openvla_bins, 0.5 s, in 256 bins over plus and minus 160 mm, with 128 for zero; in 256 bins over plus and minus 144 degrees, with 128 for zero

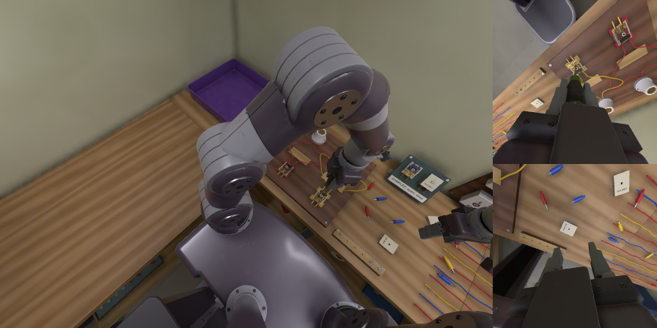R 518 195 551, 1 48 88, 99 14 -9, 52. L 269 52 627, 0 48 88, 7 -88 48, 30. Base. Camera 749, 0 -48 -88

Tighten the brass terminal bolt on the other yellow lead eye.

128 128 128 128 128 128 140 128 131 134 128 128 128 56 128 128 128
